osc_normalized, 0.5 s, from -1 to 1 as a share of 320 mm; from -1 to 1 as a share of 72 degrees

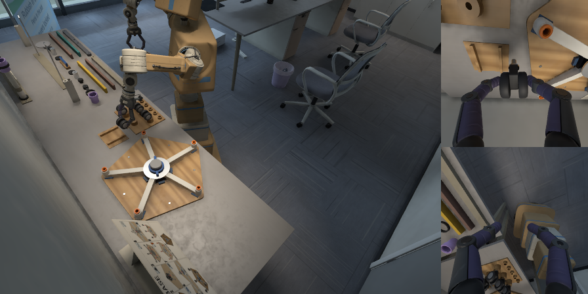R 302 -362 189, 0 0 -100, -100 -9 0, 46, tips 0 -31 146, 0 31 147. L 388 307 144, 29 22 -93, -61 79 0, 40, tips 0 27 145, 0 -29 146. Base. Camera 194 1295 1067, -22 -61 -76, -97 24 9

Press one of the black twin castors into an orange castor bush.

[0.000, 0.001, 0.000, 0.000, 0.000, 0.000, 0.28, 0.000, 0.000, 0.000, 0.000, 0.000, 0.000, 0.031, 0.437, 0.029, -0.002, 0.000, 0.116, 0.61, 0.000, 0.000, 0.000, 0.000, 0.000, 0.000, 0.000, 0.000, 0.000]
